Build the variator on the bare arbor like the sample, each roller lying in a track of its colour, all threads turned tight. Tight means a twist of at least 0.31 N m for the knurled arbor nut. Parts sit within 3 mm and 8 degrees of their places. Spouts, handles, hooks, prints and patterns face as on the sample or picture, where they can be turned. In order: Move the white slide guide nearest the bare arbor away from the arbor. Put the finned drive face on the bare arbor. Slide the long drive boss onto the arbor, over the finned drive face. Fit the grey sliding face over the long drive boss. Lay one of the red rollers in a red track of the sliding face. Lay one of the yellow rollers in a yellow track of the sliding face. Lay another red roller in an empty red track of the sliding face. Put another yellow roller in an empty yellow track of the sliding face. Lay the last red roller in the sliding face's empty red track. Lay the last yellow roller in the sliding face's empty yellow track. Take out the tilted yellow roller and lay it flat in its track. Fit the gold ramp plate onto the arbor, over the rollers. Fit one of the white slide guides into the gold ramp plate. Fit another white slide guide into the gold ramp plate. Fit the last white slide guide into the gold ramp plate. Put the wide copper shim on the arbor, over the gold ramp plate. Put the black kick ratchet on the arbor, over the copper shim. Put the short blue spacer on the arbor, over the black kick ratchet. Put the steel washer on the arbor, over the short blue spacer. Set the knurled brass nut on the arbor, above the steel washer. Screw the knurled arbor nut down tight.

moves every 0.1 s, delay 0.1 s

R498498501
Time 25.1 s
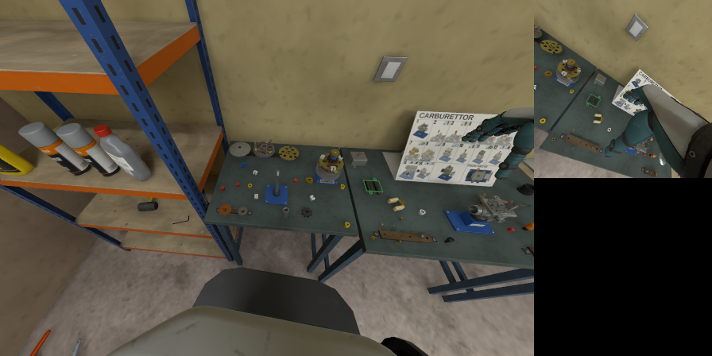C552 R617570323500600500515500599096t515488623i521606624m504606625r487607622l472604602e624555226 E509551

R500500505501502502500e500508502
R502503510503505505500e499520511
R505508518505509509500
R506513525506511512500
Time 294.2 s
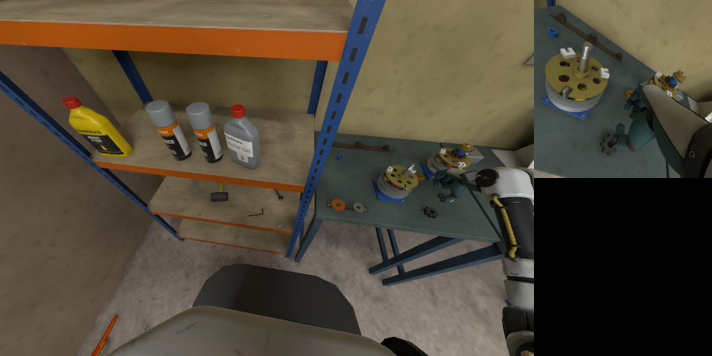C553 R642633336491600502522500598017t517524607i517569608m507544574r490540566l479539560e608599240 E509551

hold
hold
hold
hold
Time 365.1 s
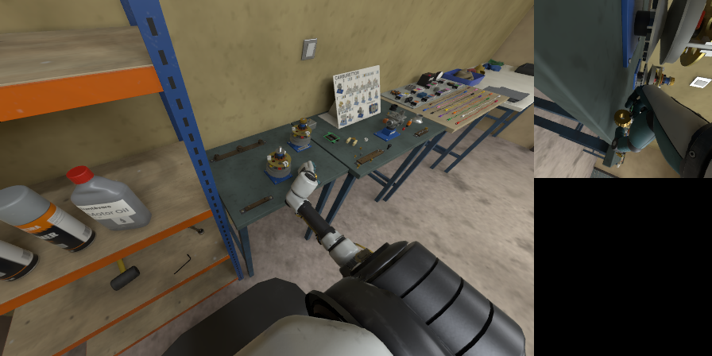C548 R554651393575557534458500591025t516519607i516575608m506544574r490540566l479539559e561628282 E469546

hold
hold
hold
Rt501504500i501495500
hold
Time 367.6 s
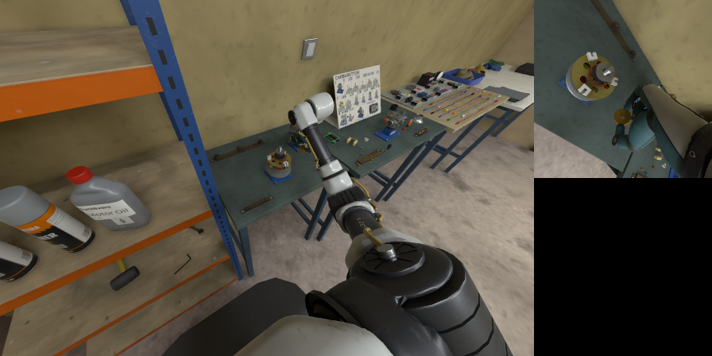C548 R535617400529595490443526578017t517524607i517568607m506544563r490541557l478541552e553602321 E469546

R470474501483488527500r500502499
R470479499484488528500
R471486496486488529500
R473494494488489530500
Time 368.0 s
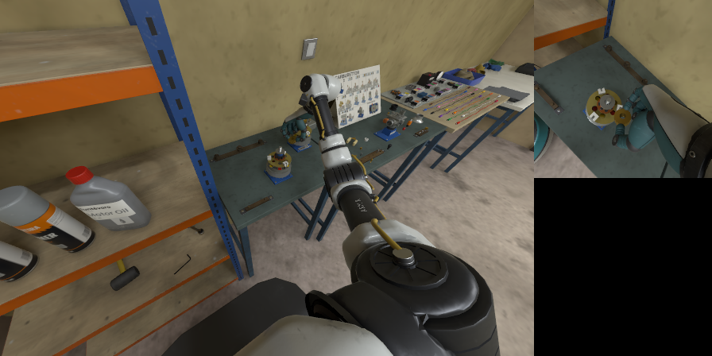C548 R522608401499595469424519562017t517524607i517568607m506545563r490543556l478542551e548589330 E469546

R476502493490490529500
R483510494493493522500
R489513495496496513500
R494510496499499506500
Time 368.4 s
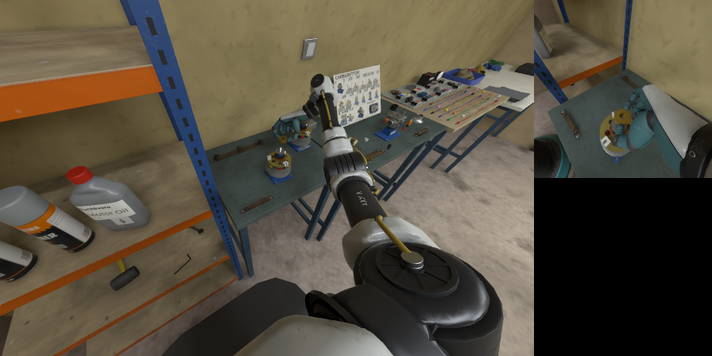C548 R513608399471584454413498549017t517524607i517568607m506545563r490543556l478542551e547584332 E469546

hold
hold
hold
hold
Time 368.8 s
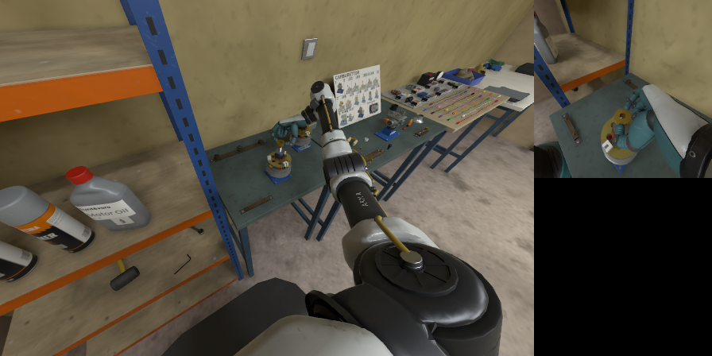C548 R511611398467582452413493548017t517524607i517568607m506545563r490543556l478542551e547585332 E469546

hold
hold
R500497497
R500497496
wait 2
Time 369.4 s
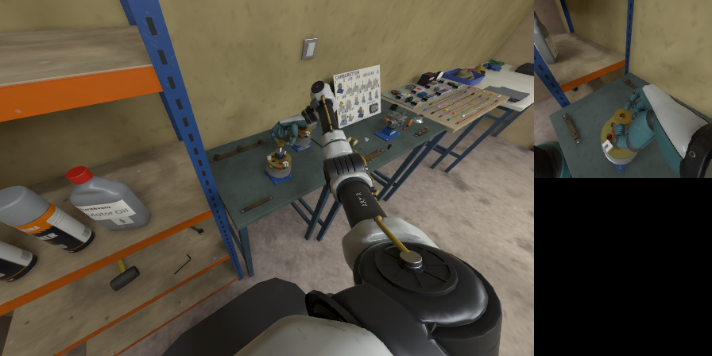C548 R511611398468582452413494549017t517524607i517568607m506545563r490543556l478542551e548585332 E469546

hold
R499502497501499499500
R499505497502499499500
R499508497
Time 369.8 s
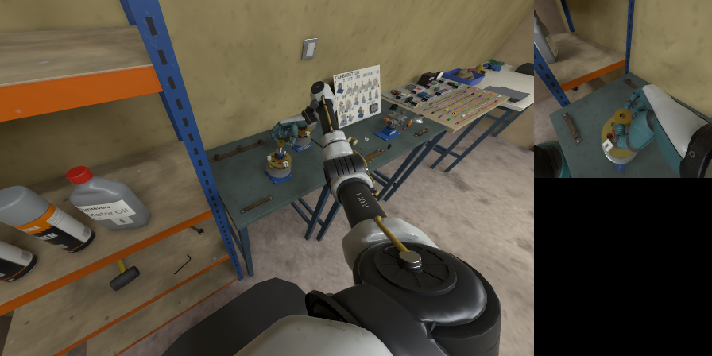C548 R511612398468582453412494548017t517524607i517568607m506545563r490543556l478542551e548585332 E469546

R500507498
R500508498
R500508498
hold
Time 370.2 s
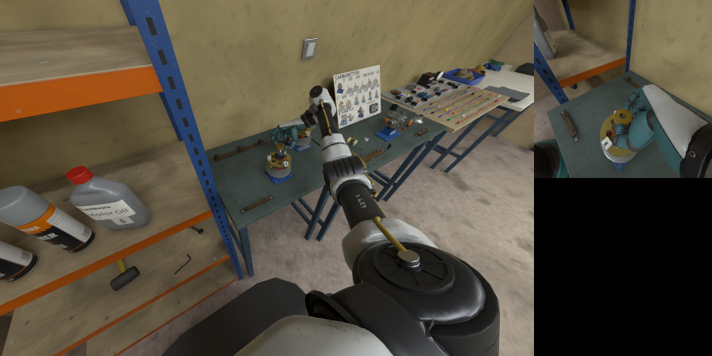C548 R511616398469583453412494548017t517524607i517568607m506545563r490543556l478542551e548586331 E469546

hold
hold
R500499498501506499500t501509497i501490497
R500499498501513499500t501511496i502489496
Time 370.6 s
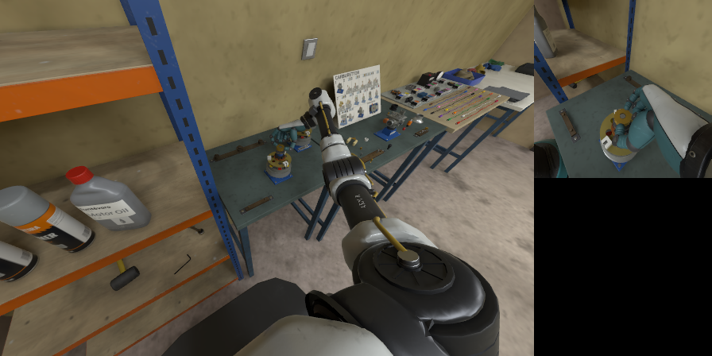C548 R511617398469583454412494548017t517524607i517568607m506545563r490543556l478542551e547587331 E469546

R501499497501522498500
R502499496501528498500
R502499496501534496500
R501500496501537495500
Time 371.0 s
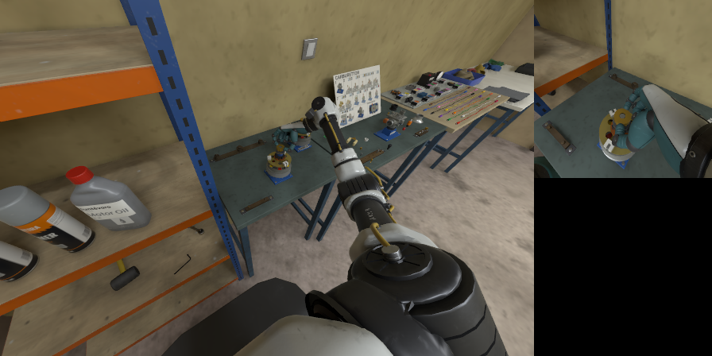C548 R511617398459585466430495571017t517524607i518568608m506545563r490543556l478542551e559596323 E469546

R500500495502540494500
R500500495502541492500
R499500495502541491500
R499499496500541490500
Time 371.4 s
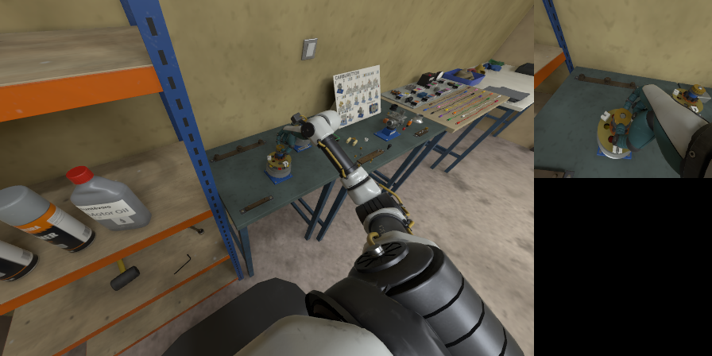C548 R511617398455589490473497596017t517525607i518568608m506545563r490543556l478542551e572602311 E469546

R499499496499542490500
R498499497497543490500
R498499497496543490500
R498499497494543490500
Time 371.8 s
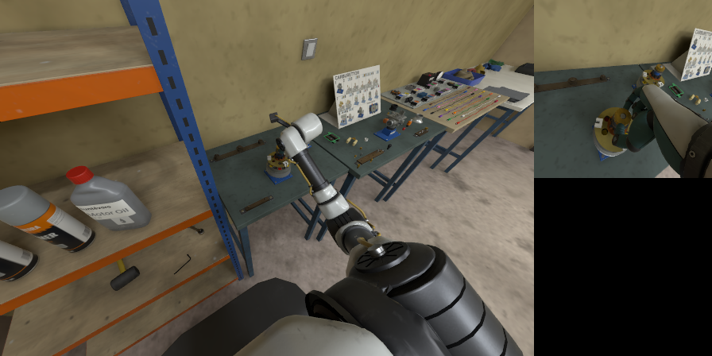C548 R512617399467594511526498597017t517525607i518568608m506545563r490543556l478542551e554616308 E469546

R498499497493543491500
R498499497492542492500
R498499497492537493500
R498499497493528495500
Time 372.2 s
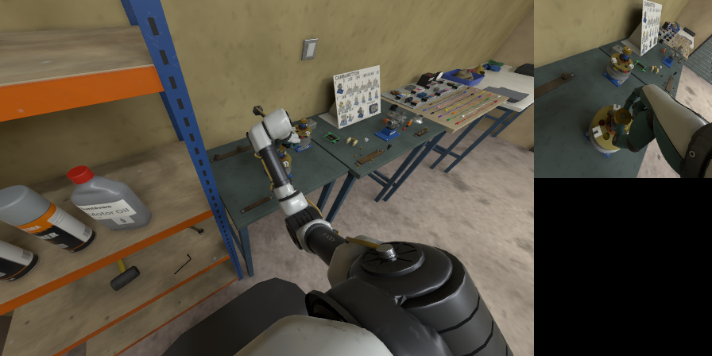C548 R512617398485597516572500569017t517524607i518568608m506545563r490543556l478542551e525617310 E469546

R498498497495518497500
hold
hold
hold
